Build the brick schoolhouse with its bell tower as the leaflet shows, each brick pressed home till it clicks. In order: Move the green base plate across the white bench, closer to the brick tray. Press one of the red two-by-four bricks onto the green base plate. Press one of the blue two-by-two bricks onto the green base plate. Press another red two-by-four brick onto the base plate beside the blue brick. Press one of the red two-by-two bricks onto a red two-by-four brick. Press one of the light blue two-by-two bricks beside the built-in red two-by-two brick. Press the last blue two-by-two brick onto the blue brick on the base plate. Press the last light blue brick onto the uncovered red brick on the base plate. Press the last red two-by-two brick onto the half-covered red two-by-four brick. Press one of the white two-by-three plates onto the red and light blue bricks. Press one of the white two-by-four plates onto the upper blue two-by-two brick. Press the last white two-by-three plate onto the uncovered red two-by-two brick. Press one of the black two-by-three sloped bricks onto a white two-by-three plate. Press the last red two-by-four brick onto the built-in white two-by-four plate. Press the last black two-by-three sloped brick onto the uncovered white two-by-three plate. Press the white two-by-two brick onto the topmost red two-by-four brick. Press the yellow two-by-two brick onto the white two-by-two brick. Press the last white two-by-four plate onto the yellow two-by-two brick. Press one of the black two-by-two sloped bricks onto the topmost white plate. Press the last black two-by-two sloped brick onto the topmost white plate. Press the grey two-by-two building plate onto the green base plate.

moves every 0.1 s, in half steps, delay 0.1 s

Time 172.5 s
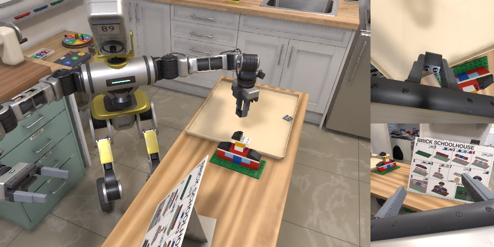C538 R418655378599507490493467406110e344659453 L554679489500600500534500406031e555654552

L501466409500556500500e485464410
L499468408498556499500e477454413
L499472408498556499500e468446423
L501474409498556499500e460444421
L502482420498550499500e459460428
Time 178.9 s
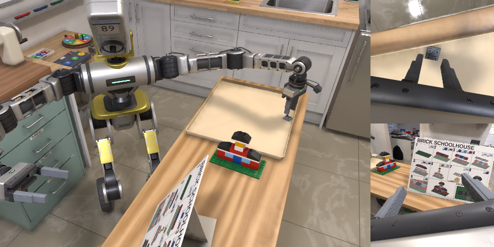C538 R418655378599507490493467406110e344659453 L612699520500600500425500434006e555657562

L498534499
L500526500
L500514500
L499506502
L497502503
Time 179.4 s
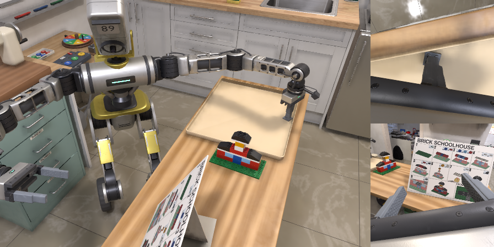C538 R418655378599507490493467406110e344659453 L612704520500600500426500433000e555658564

L492502503
L487502505
L484502506
L486502507
L489502504
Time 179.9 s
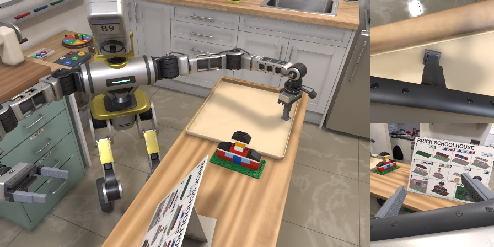C538 R418655378599507490493467406110e344659453 L609704521500600500425500433000e554659568

L494502504
L497494501
L500484500498500499540
L501478498490500493540
L503476499482500486532
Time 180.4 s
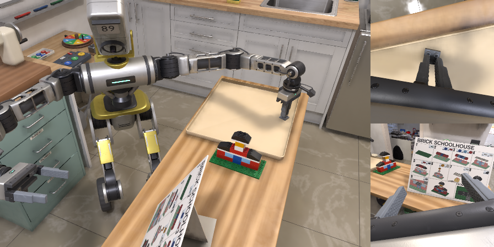C538 R418655378599507490493467406110e344659453 L608701521502600497426500433040e554660570

L503478497476500479500
L504482495474500475500
Re498500499 L503484497472500475500e477540558
L503486497470500474500
L502490494470500474500
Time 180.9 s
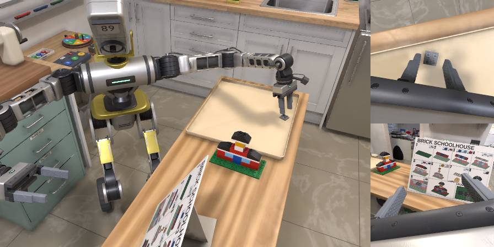C538 R418654378599507490493467406110e344659453 L609696521524593473426500433044e549669585

L503492499472500475500
L503492499470500474500
L503494499472500475500
L501496498475500478500
L501496498479500482500e474532524
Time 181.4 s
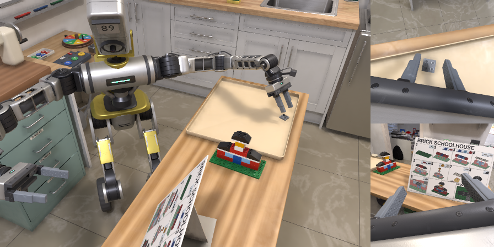C538 R418655378599507490493467406110e344659453 L610695520544575451426500433044e540679597

L500498500489502491500
hold
L500500500500500500500
hold
hold
L502516501500498500500
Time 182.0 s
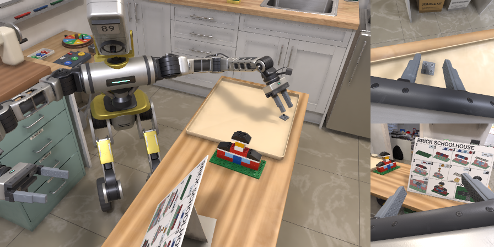C538 R418655378599507490493467406110e344659453 L610694520547571447425500433044e538681599

L504534502500496500500
L501540503
L500536500e492514503
L500528500
L500520500
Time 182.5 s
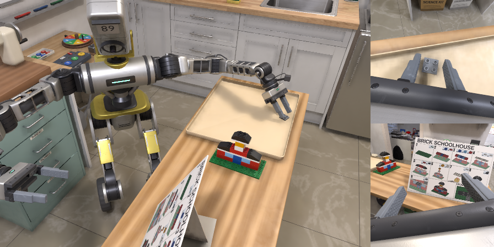C538 R418655378599507490493467406110e344659453 L610703520548571448427500432044e536683600

L499510502
L500504500
hold
hold
L500500500500500500460
L500500500500500500460
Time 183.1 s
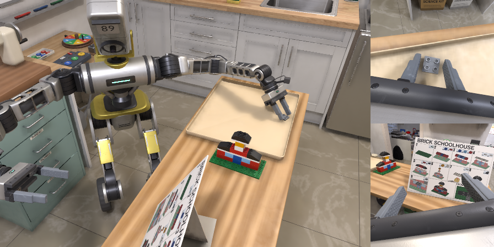C538 R418655378599507490493467406110e344659453 L610704520548571448427500432030e536683600

L500500500500500500470
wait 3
L497486497
L491470492500504500500
L474468474500514500500
L458472456500526500500
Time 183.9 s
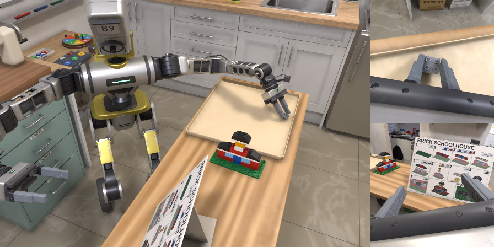C538 R418655378599507490493467406110e344659453 L609700519547571447425500434031e537682600

L440476437500536500500e513496484
L424476423500544500500e518494479
L417480416500548500500e521488476
L414484412500552500500e526480470
L416486413499552502500e529476464
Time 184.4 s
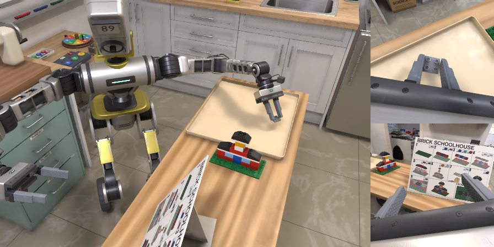C538 R418655378599507490493467406110e344659453 L590694500524571434406501466031e542679594

L415488415499552502500e531470459
L413490414500552500500
L413496414500552500500
L417504416499550502500
L420514419499548502500
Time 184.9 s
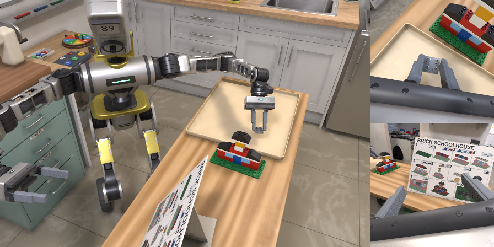C538 R418655378599507490493467406110e344659453 L566692477490571430401500514031e551667580

L433526427498542499500
L448536438498534499500
L466538457500522500500
L482532472500512500500
L493518486500506500500
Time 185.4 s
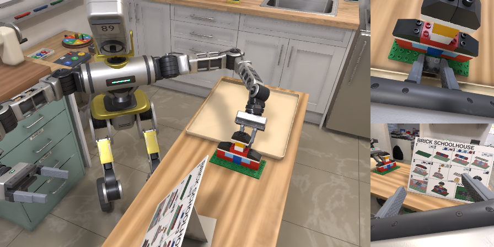C538 R418655378599507490493467406110e344659453 L552700461469571437410500544031e555658565

hold
L500500500
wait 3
L498500499
L497502497499498502500
L497502497
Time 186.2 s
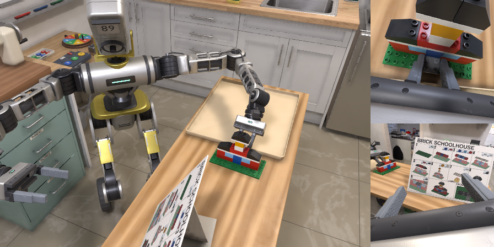C538 R418655378599507490493467406110e344659453 L551701459468571437411500545031e555657564

L498504499
L498506499
L498508499
L500514500
L502520501
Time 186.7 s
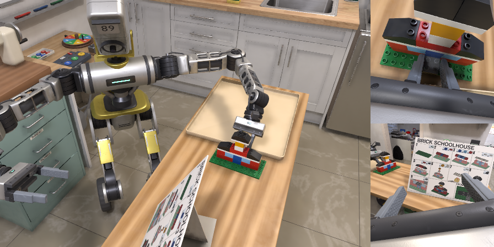C538 R418655378599507490493467406110e344659453 L551703459468570437411500545031e555658564

L502522501
L500520500503500499500
L502508501
L502500501
hold
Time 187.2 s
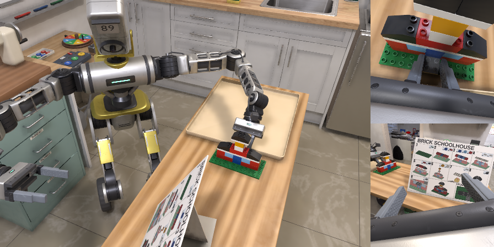C538 R418655378599507490493467406110e344659453 L551704459468570436411500545031e555658564

L500498500
hold
hold
hold
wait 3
L499498502499500502514
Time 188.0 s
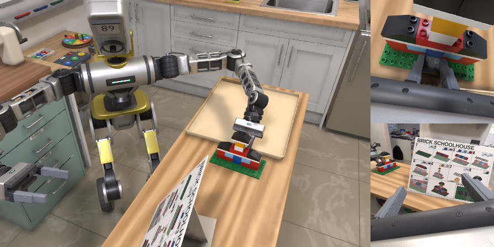C538 R418655378599507490493467406110e344659453 L551704459468571437411500545031e555658564

L499498502499500502507
L500498500500500500500
hold
L500494500
L501482503
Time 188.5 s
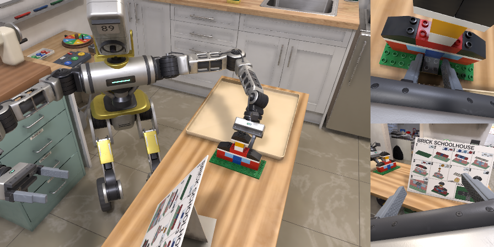C538 R418655378599507490493467406110e344659453 L551703459468571437411500545038e555658564

L502478505
L501484503
hold
hold
L500500500500500500462
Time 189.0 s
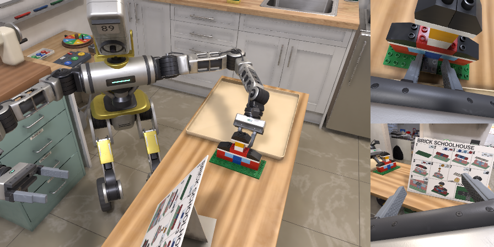C538 R418655378599507490493467406110e344659453 L551700459468571437411500545038e555658565

hold
hold
hold
hold
L500508500
L501516498
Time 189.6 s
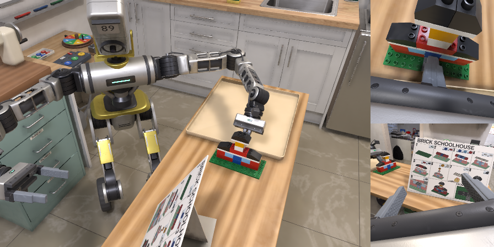C538 R418655378599507490493467406110e344659453 L551700459468571437411500545000e555658565

L501520498
L498518499
L497512501
L499510502
L499502502
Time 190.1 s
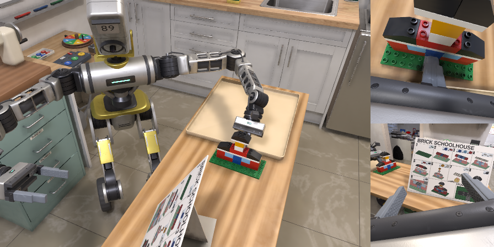C538 R418655378599507490493467406110e344659453 L551703459468570436411500545000e555658565

L499494502
hold
L500494500
hold
hold
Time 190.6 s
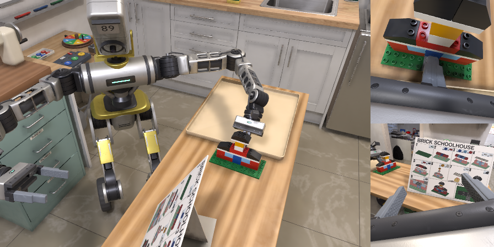C538 R418655378599507490493467406110e344659453 L551702459468571437411500545000e555658565

L505478509
L508456517500500500540
L511438524500500500540
L515432531500500500540
L520422535500500500540
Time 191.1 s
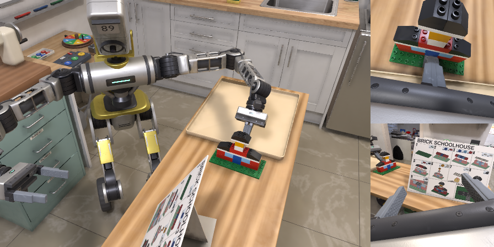C538 R418655378599507490493467406110e344659453 L553690464468571437411500545000e554659569

L521414537500500500540
L518412538500500500540
L518416538500500500520
L516426533
L512438527
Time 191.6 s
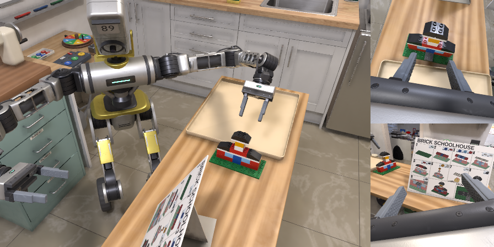C538 R418655378599507490493467406110e344659453 L558667474469570436410500545060e554658571

L509456519
L506474511
L502488505
L502496501
hold
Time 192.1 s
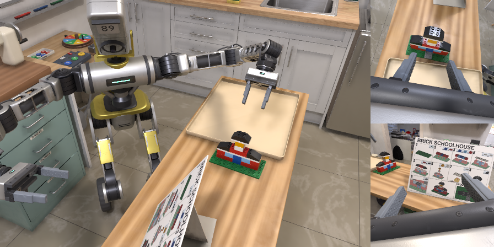C538 R418655378599507490493467406110e344659453 L560661477468570436411500545060e554657571

hold
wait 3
L500502500
hold
hold
hold
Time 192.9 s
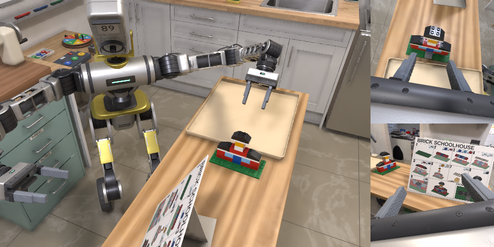C538 R418655378599507490493467406110e344659453 L560661477468570436411500545060e554657571

hold
hold
hold
hold
hold
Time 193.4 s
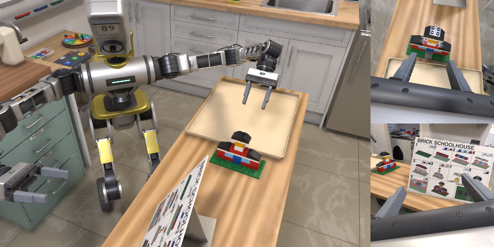C538 R418655378599507490493467406110e344659453 L560661477468570436411500545060e554657571

hold
hold
hold
hold
hold
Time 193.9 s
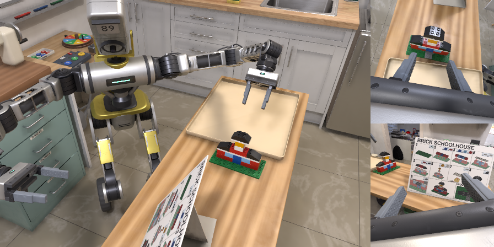C538 R418655378599507490493467406110e344659453 L560661477468570436411500545060e554657571

done
